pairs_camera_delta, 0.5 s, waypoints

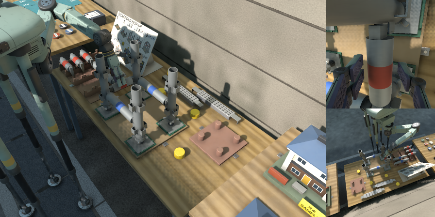R -238 -144 1474, 27 87 42, -57 -21 79, 56. Base. Camera 1770, 0 -72 -69

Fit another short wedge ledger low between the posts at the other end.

position x=-50 y=-85 z=+16 rotation rx=+0.2 ry=+11.7 rz=+12.0 grip=+3 | base forward=+0 left=+0 turn_left=+0.0
